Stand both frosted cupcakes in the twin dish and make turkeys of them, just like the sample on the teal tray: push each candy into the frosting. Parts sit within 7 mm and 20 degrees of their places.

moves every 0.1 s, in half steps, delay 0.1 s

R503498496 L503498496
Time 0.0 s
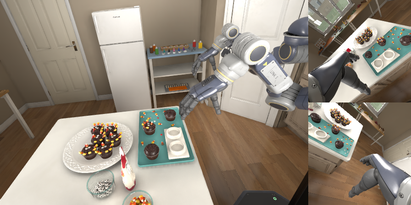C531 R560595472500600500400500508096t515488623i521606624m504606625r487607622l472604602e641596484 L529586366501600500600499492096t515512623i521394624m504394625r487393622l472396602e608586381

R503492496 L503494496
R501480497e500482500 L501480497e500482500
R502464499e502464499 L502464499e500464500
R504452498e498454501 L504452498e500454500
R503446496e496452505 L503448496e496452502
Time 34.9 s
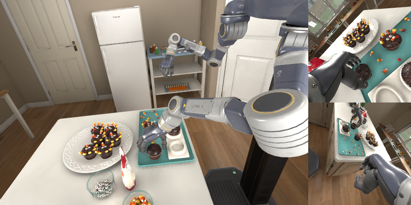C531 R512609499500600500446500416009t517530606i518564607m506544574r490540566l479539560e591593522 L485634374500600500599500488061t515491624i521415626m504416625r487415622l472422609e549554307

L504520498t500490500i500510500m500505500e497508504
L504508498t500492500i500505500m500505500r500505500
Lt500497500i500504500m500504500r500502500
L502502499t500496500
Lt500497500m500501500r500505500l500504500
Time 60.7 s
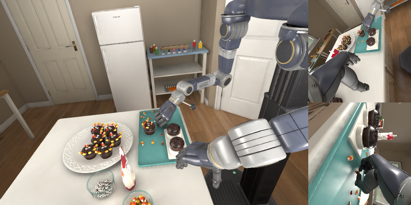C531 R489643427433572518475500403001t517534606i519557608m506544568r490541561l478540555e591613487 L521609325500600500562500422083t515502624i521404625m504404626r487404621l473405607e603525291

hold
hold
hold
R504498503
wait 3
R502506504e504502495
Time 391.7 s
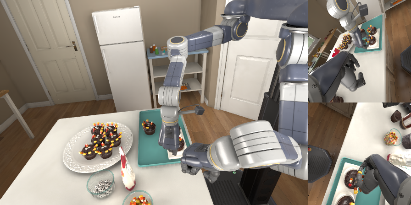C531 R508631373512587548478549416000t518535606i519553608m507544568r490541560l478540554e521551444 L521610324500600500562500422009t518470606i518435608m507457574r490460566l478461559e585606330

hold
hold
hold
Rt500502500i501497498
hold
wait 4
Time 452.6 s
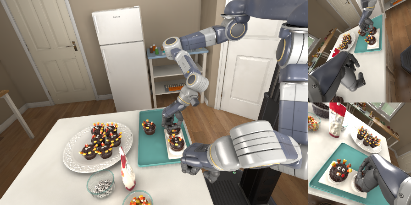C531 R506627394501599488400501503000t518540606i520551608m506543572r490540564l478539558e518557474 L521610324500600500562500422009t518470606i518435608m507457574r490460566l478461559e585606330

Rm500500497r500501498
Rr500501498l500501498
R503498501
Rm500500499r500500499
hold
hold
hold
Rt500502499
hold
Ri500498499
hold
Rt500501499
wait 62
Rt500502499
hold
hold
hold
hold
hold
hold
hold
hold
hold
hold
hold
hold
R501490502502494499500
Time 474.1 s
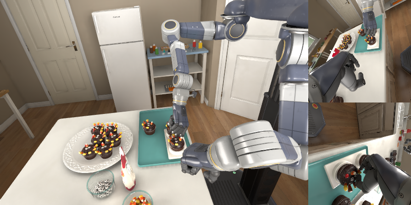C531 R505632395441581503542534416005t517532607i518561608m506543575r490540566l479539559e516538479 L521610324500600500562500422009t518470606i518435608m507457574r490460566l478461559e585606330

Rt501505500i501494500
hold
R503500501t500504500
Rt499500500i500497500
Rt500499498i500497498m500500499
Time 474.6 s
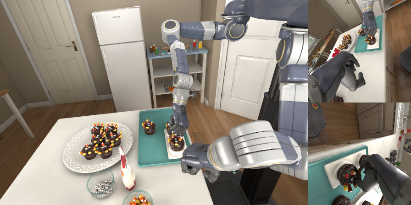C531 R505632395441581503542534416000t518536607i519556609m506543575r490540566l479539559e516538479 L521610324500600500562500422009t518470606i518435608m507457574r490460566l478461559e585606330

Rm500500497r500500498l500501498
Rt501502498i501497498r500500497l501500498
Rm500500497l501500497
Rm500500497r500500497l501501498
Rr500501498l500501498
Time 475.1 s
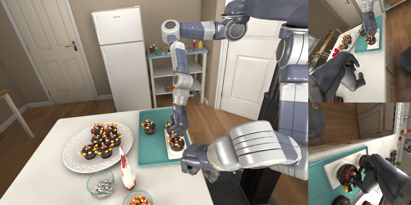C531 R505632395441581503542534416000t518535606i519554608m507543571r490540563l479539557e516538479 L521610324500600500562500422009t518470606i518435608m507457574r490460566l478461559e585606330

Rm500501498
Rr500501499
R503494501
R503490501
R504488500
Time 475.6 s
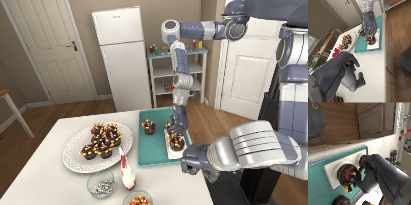C531 R505631395441581503542534416000t518535606i519554608m507544569r490541561l479540555e516537479 L521610324500600500562500422009t518470606i518435608m507457574r490460566l478461559e585606330

R504486500
R506484499
R506482499
R504486500e500484496
hold
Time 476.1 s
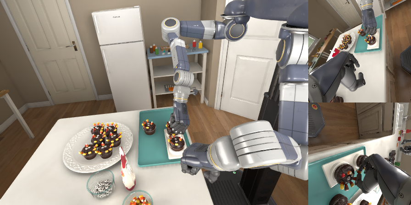C531 R506627394441581503542534416000t518535606i519554608m507544569r490541561l479540555e516534478 L521610324500600500562500422009t518470606i518435608m507457574r490460566l478461559e585606330

R503498501
hold
hold
hold
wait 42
R504482507498496501500
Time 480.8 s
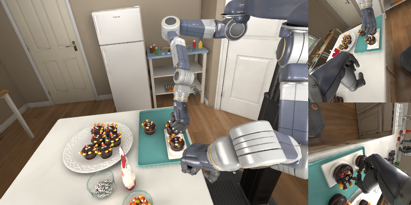C531 R506627394441581503542534416000t518535606i519554608m507544569r490541561l479540555e516534478 L521610324500600500562500422009t518470606i518435608m507457574r490460566l478461559e585606330

R505468513497490499500
R501472533496482497500
R497484551495474496500
R492490558493472495500e521496579
R489496560491472496500e527552603
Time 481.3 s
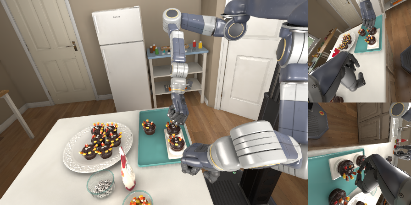C531 R505621403444582489557529423000t518535606i519554608m507544569r490541561l479540555e520526490 L521610324500600500562500422009t518470606i518435608m507457574r490460566l478461559e585606330

R491504561493470495500e537594614
R491508561493470495500e546608598
R488518572493464495500e558612585
R483532588494456492500e561604565
R481548593493452490500e549584538
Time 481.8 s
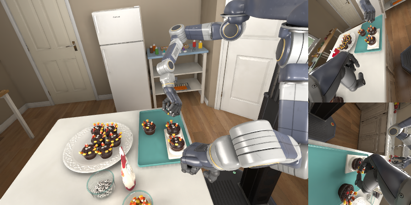C531 R502626421456584467580520444000t518535606i519554608m507544569r490541561l479540555e533553516 L521610324500600500562500422009t518470606i518435608m507457574r490460566l478461559e585606330

R482560586493456490500e527560508
R487568566494464492500e511548490
R493564542497476495500
R498552522501486497500
R500536509
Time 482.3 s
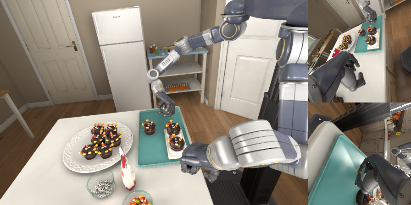C531 R499642436474584452594511467000t518535606i519554608m507544569r490541561l479540555e538567515 L521610324500600500562500422009t518470606i518435608m507457574r490460566l478461559e585606330

R501520502
hold
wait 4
R502498499
hold
hold
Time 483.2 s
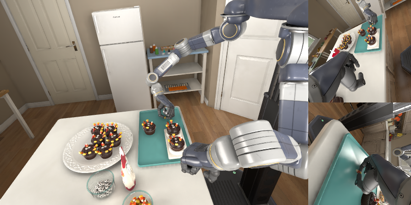C531 R499644436474584453594512468000t518535606i519554608m507544569r490541561l479540555e537568514 L521610324500600500562500422009t518470606i518435608m507457574r490460566l478461559e585606330

hold
Rt501501500
Rt500501500i500499500
Rt500499500i500501500
Rt500497500i500503500
Rt500496501i500504500
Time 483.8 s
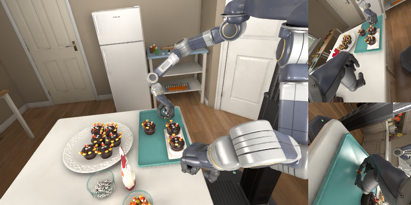C531 R499644436474584453594512468001t518534606i519556608m507544569r490541561l479540555e537568514 L521610324500600500562500422009t518470606i518435608m507457574r490460566l478461559e585606330

Rt500494501i499507500m500500501r500500501
Rt500497500i499507500m500500503r500500502l500500502
Ri499505500m500499504r500499503
Rm500499504r500499503
Rr500499503l500500502
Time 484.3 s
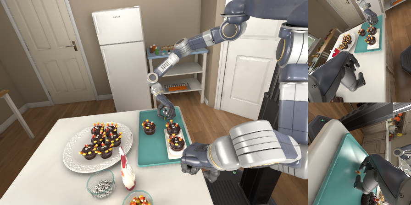C531 R499644436474584453594512468009t518529606i518564608m507543573r490540564l478540557e537568514 L521610324500600500562500422009t518470606i518435608m507457574r490460566l478461559e585606330

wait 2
R500496500
R500488500l500499501
R501482502
R503480501
R504484500e497488504
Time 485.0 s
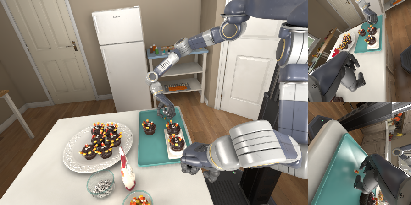C531 R499642436473584453594512468009t518529606i518564608m507543574r490540566l478539559e537567515 L521610324500600500562500422009t518470606i518435608m507457574r490460566l478461559e585606330

Rl501500500e496490502
hold
R502498499
hold
hold
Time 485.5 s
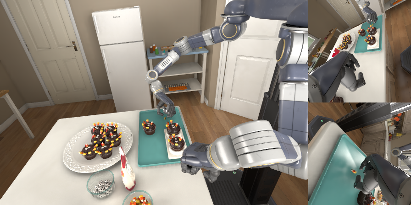C531 R499640435474584453594512468009t518529606i518564608m507543574r490540566l479539559e537565515 L521610324500600500562500422009t518470606i518435608m507457574r490460566l478461559e585606330

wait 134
R501504511
R500508518
R498510514
R498510505
R496506502
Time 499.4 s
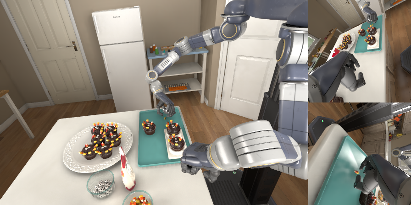C531 R498642438473584453594512468009t518529606i518564608m507543574r490540566l479539559e538566515 L521610324500600500562500422009t518470606i518435608m507457574r490460566l478461559e585606330

R494502501
R492498502
R492498502
R493498504
R495496503
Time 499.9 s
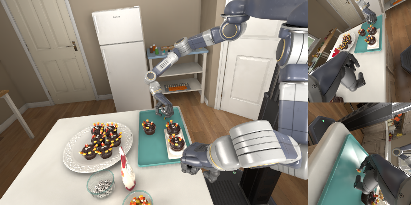C531 R496643438474584453594511468009t518529606i518564608m507543574r490540566l479539559e537567514 L521610324500600500562500422009t518470606i518435608m507457574r490460566l478461559e585606330

R498492501
R501486502
R505482502
R507482501
Re496490502
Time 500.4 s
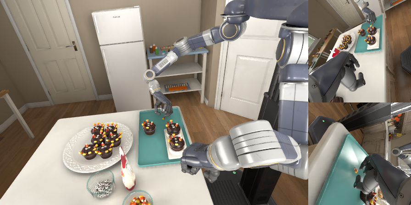C531 R496640439474584453594512468009t518529606i518564608m507543574r490540566l479539559e537565515 L521610324500600500562500422009t518470606i518435608m507457574r490460566l478461559e585606330

R502496499
hold
hold
hold
hold
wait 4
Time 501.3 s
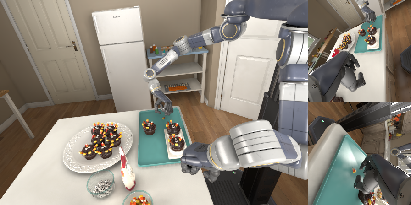C531 R496639438474584453594512468009t518529606i518564608m507543574r490540566l479539559e536564515 L521610324500600500562500422009t518470606i518435608m507457574r490460566l478461559e585606330

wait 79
R504482498499506503500
R503466494500512504500
R505456484503528505500
R508452473504544507500e517464532
R510452463506558511500e507446526
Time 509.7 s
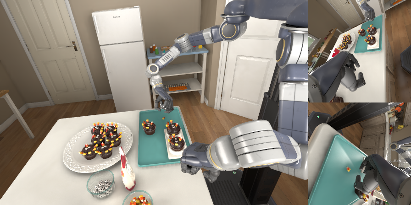C531 R496631435461584461585516450009t518529606i518564608m507543574r490540566l479539559e539559521 L521610324500600500562500422009t518470606i518435608m507457574r490460566l478461559e585606330

R509456457508564511500e487420509
R509468461505554509500e471414488
R508480471503540505500
R506488477504532503500
R505488479504530503500
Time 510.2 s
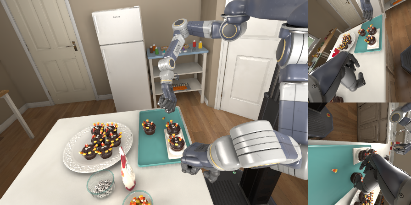C531 R497623427443582488554525419009t518529606i518564608m507543574r490540566l479539559e533538517 L521610324500600500562500422009t518470606i518435608m507457574r490460566l478461559e585606330

R507488478504530503500e470442455
R508488476504534503500e477488465
R507490474504538503500
R504490473505540504500
R501490472507540505500
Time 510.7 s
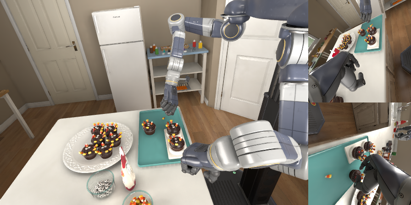C531 R498620421441580510525530408009t518529606i518564608m507543574r490540566l479539559e527537508 L521610324500600500562500422009t518470606i518435608m507457574r490460566l478461559e585606330

R501490463509552504500
R502490452513568502500e453542393
R503494444514578502500e453530362
R502498443514580502500e466526349
R501504445515580499500e483528351
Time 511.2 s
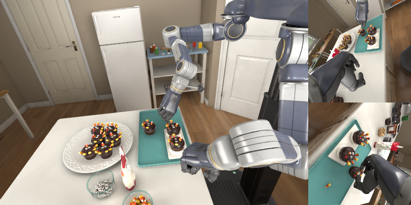C531 R498619410459575551468541415009t518529606i518564608m507543574r490540566l479539559e517547480 L521610324500600500562500422009t518470606i518435608m507457574r490460566l478461559e585606330

R501508450516580496500e498524359
R502514456515578494500e512526367
R501518459512576494500e523530384
R502526470510570493500e528530402
R503530480510562493500e531524421
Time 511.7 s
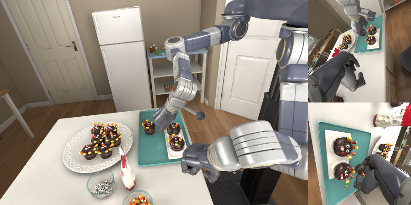C531 R500623398510567573424553462009t518529606i518564608m507543574r490540566l479539559e520554447 L521610324500600500562500422009t518470606i518435608m507457574r490460566l478461559e585606330

R505530497506544495500
R507528514501524497500
R507522521500510500500
R507514519
R506506511
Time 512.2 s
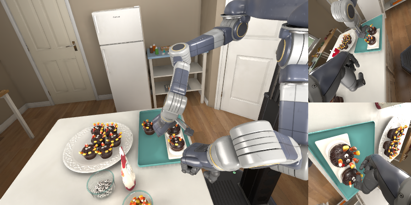C531 R503630400529564571419556482009t518529606i518564608m507543574r490540566l479539559e523559443 L521610324500600500562500422009t518470606i518435608m507457574r490460566l478461559e585606330

hold
hold
hold
hold
R502500504
hold
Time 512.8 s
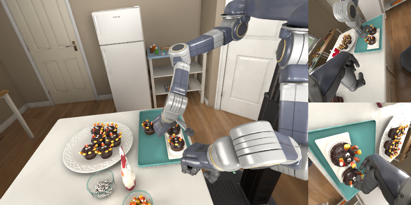C531 R503630400529565571419556482009t518529606i518564608m507543574r490540566l479539559e523559443 L521610324500600500562500422009t518470606i518435608m507457574r490460566l478461559e585606330

hold
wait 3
R503498505
hold
hold
hold
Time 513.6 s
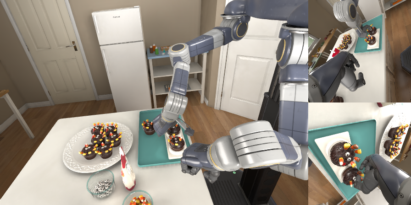C531 R503630400529565571419556482009t518529606i518564608m507543574r490540566l479539559e523559444 L521610324500600500562500422009t518470606i518435608m507457574r490460566l478461559e585606330

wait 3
Rt500505500i500495500
hold
R503500501i500495500
Ri501495500
Rt500501500i501495500
Rt500502500i501495500
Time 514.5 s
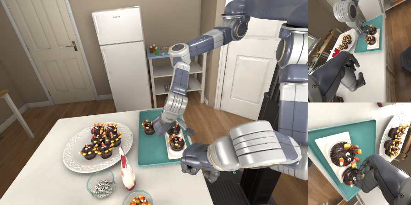C531 R503630400529565571419556482001t518534606i519557608m507543574r490540566l479539559e523559443 L521610324500600500562500422009t518470606i518435608m507457574r490460566l478461559e585606330

Rt500503500i501495500
Rt500499499i500499499
Rt500501498i500497497m500500498r500501498l500500498
Rt500502498m500500497r500500497
Rt500504499i500497499m500500497l500500497
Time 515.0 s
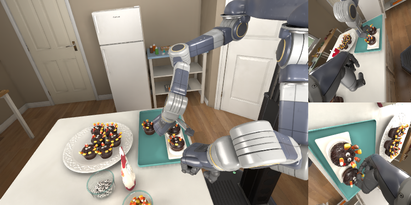C531 R503630400529565571419556482000t518534606i519554607m507543573r490540565l479539558e523559443 L521610324500600500562500422009t518470606i518435608m507457574r490460566l478461559e585606330

Rm500500497r500500497
Rm500500497r500500497l501501498
Rm500500497l500501498
Rr499501498
Rm500501498l500501498
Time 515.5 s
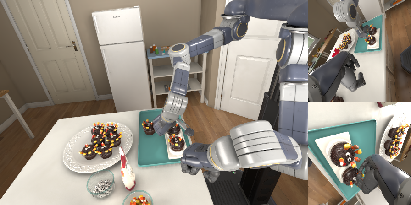C531 R503630400529565571419556482000t517535606i519554608m507543568r490540560l479540555e523559443 L521610324500600500562500422009t518470606i518435608m507457574r490460566l478461559e585606330

R502498504496500497500
R502498504490498494500
R502498504484494490500
R500496504478494489500
R500498504475492486500
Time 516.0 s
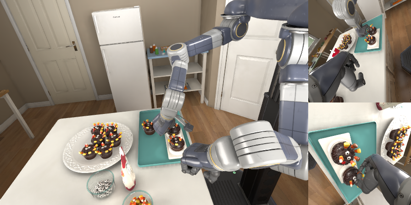C531 R503630400531570564424559473000t517535606i519554608m507544566r490541559l479541554e521560450 L521610324500600500562500422009t518470606i518435608m507457574r490460566l478461559e585606330

R501498506473492483500
R503500505473492483500
R502500504471492484500
R502498504474492484500e499510546
R501498506476492485500
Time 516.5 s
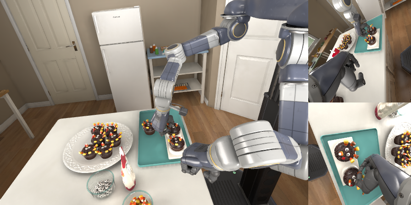C531 R503631400538579548436560452000t517535606i519554608m507544566r490541559l479541554e519563464 L521610324500600500562500422009t518470606i518435608m507457574r490460566l478461559e585606330

R500500504481494490500
R502502504487498493500
R503502505494498497500
hold
R504500503
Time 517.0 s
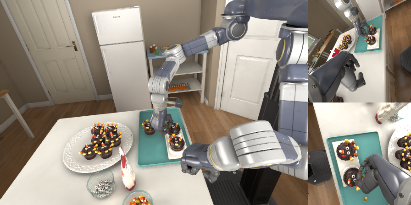C531 R503631400541581541442559444000t517535606i519554608m507544566r490541559l479541554e520565469 L521610324500600500562500422009t518470606i518435608m507457574r490460566l478461559e585606330

R504500503
hold
R501498502
hold
hold
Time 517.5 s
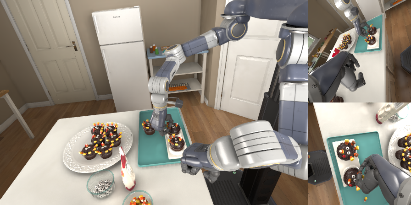C531 R503631400541581541442559444000t517535606i519554608m507544566r490541559l479541554e520565469 L521610324500600500562500422009t518470606i518435608m507457574r490460566l478461559e585606330

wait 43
Rt501502499r500501499
Ri501497498
Rt500501500i500499499
Rt499500500i500501500r500499501
Rt500498500i500502500
Rt500497500i500503500
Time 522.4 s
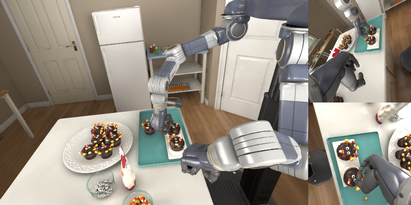C531 R503631400541581541442559444000t517535606i519555608m507544566r490541559l479541553e520565469 L521610324500600500562500422009t518470606i518435608m507457574r490460566l478461559e585606330

Rt500495500i499504500
Rt500494500i499508500m500500503r500500502l500500502
Rt500498500m500499505r500499503l500499504
Rm500500506
Rm500500505r500499503l501498503
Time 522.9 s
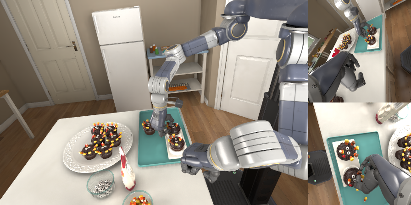C531 R503631400541581541442559444009t517529606i518563608m507544570r490540562l478540556e520565469 L521610324500600500562500422009t518470606i518435608m507457574r490460566l478461559e585606330

Rl501499503
R504496503r500500502l500500502
hold
R497488499r500501501
R491476496500502500500r500501501
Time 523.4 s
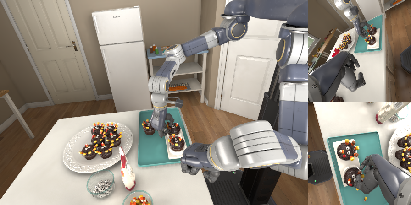C531 R503631400541581542442559444009t518530606i518564608m507544574r490540565l478539559e520565469 L521610324500600500562500422009t518470606i518435608m507457574r490460566l478461559e585606330

R488468506498510510500
R486468525497520520500r500500501
R490478550499530528500e500488561
R495488568501538536500e505490570
R500498577503540539500e509494570
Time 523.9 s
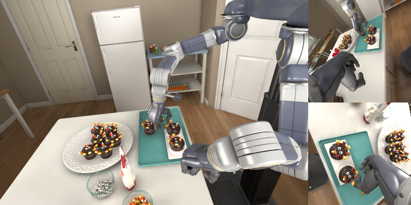C531 R499624406534588534424547455009t518530606i518564608m507544574r490540566l478539559e520562481 L521610324500600500562500422009t518470606i518435608m507457574r490460566l478461559e585606330

R501508579507538539500
R501516579511538537500
R502522578514536536500
R504532572515534533500e509510518
R504540568516530530500
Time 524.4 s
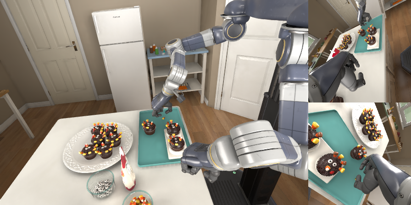C531 R498628427513594533402517489009t518530606i518564608m507544574r490540566l478539559e523564492 L521610324500600500562500422009t518470606i518435608m507457574r490460566l478461559e585606330

R503546557517524525500
R502552542514518518500
R501546524508512511500
R502536512
R502520504
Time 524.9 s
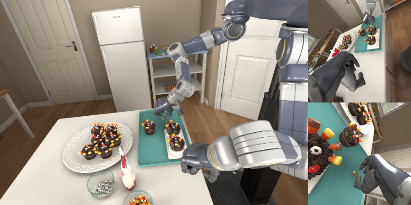C531 R498641439503591542400500508009t518530606i518564608m507544574r490540566l478539559e525570491 L521610324500600500562500422009t518470606i518435608m507457574r490460566l478461559e585606330

R504508503
hold
hold
hold
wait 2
R498508501500498500500t500502501i500497500
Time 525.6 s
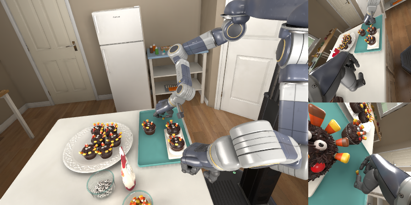C531 R498643439503591542400500508009t518530606i518564608m507544574r490540566l478539559e526571491 L521610324500600500562500422009t518470606i518435608m507457574r490460566l478461559e585606330

R498516501500496500500t500505500i500495500e497498495
R500512500i500495500e497498495
Ri501495500
R501500502i501495500
Rt500501500i501495500
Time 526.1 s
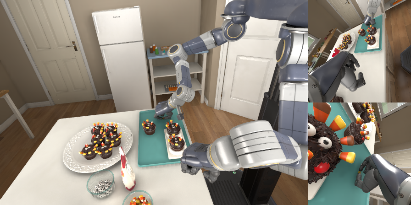C531 R497645439502591542400500506001t517535606i519558609m507544574r490540566l478539559e525571490 L521610324500600500562500422009t518470606i518435608m507457574r490460566l478461559e585606330

Rt500499499i500498498r500500499
Rm500500497r500500497l501500498
Rt500503498i500497498
R503496501m500500497r500500497l501500497
R503488501m500500497r500501498
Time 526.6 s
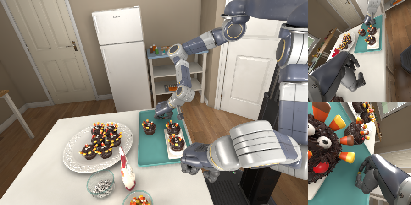C531 R497645439502591542400500506002t517534606i518557608m507544571r490540563l479540557e525571490 L521610324500600500562500422009t518470606i518435608m507457574r490460566l478461559e585606330

R501482502r500501498l500500498
R502488504t501502499
Rr500501499
hold
hold
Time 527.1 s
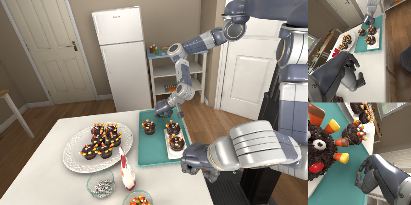C531 R497643439502591542400500506002t518534606i518557608m507544569r490541561l479540555e525570491 L521610324500600500562500422009t518470606i518435608m507457574r490460566l478461559e585606330

hold
hold
hold
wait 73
R504482498
R504464491496498502500
